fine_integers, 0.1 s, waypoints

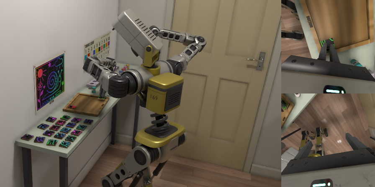R 269 -300 257, 0 0 -100, 0 -100 0, 110. L 452 -69 46, -1 26 -97, 100 2 0, 11. Base. Camera -942 1292 904, 57 -72 -39, -76 -65 9
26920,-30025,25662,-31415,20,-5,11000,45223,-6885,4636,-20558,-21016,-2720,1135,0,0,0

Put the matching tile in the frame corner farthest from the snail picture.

26886,-30075,25664,-31416,20,-3,11000,45089,-7174,3481,-20747,-20942,-2690,35,32,21,6
